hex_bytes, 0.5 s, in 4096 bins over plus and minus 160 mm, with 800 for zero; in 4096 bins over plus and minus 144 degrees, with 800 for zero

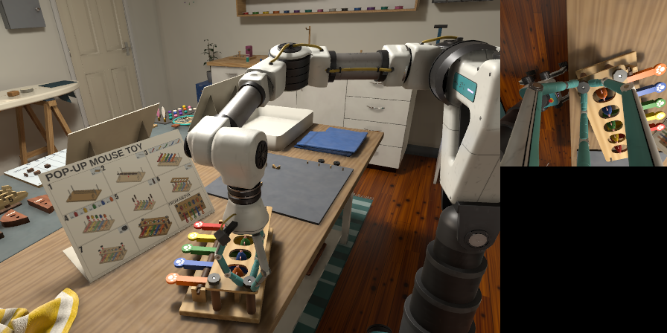R -22 506 503, 0 100 0, -53 0 85, 21, tips 0 -17 198, 14 8 199, -14 9 199. Base. Camera 612, -2 44 90, 100 4 0

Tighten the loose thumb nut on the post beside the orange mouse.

7FE8048027FC805B35F738008008008008008007FC7F17F3800800800
